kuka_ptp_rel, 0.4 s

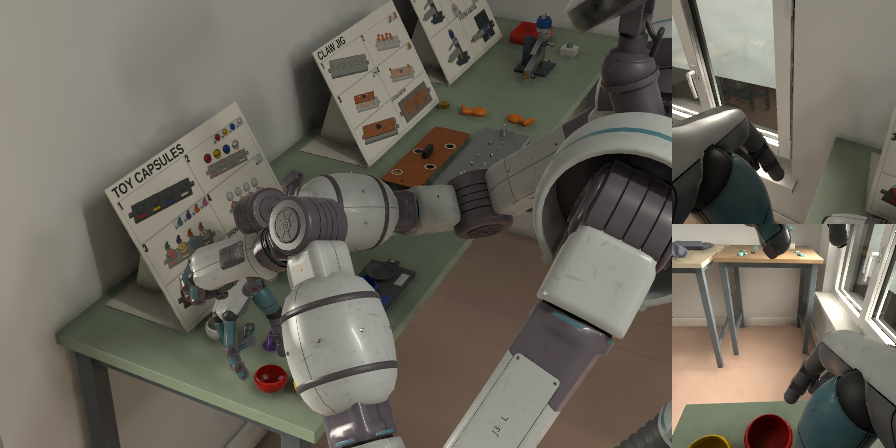R joints 65 15 -51 88 76 -74 -8, 614 170 51, -45 19 -87, 38 93 1, 42, tips 22 15 153, 22 101 155, 8 55 93. L joints 40 38 -11 135 24 -97 79, 636 240 227, 30 -40 -87, -79 -61 0, 40, tips 22 -17 153, 22 -99 155, 8 -54 92. Torso joints 481. Camera -48 1286 1113, 36 -77 -53, -91 -42 -1

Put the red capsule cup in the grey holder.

R: PTP_REL {A1 -1.45, A2 -0.17, A3 -0.67, A4 -0.05, A5 -1.02, A6 1.23, A7 -0.51}
R: GRIP(42.4)
L: PTP_REL {A1 -0.05, A2 0.02, A3 0.03, A4 0.00, A5 0.02, A6 0.04, A7 0.00}
L: GRIP(39.6)
